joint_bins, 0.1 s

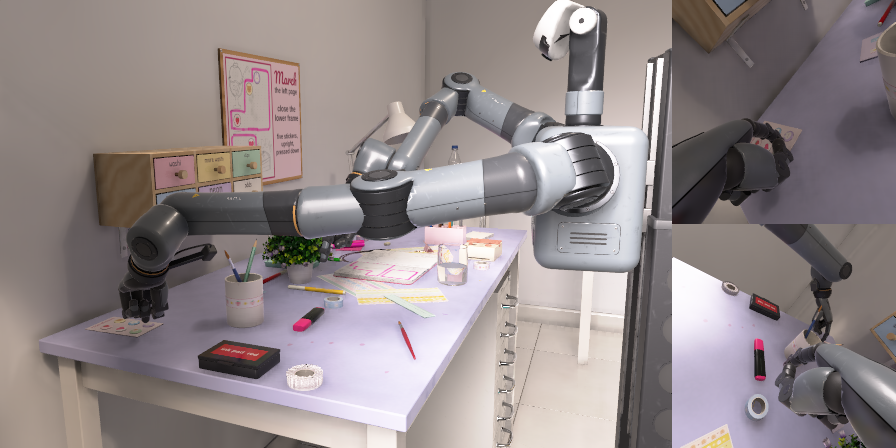R joints 114 57 -111 123 79 -26 43, 505 38 112, 0 0 -100, 55 83 0, 0, tips 35 77 95, 30 110 121, 6 40 65, -13 38 59. L joints 70 44 -57 34 102 -55 -41, 772 344 23, 3 -2 -100, -83 56 -4, 0, tips 36 -77 94, 30 -110 120, 6 -40 65, -13 -37 59. Torso joints 496. Base. Camera 156 1147 376, 31 -94 -17, -95 -31 -2

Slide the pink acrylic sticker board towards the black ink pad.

128 128 128 128 129 128 127 0 128 128 128 128 128 128 128 128 128 128 128 128 132 118 131 109 130 126 117 0 128 128 128 128 128 128 128 128 128 128 128 128 127 128 128 128
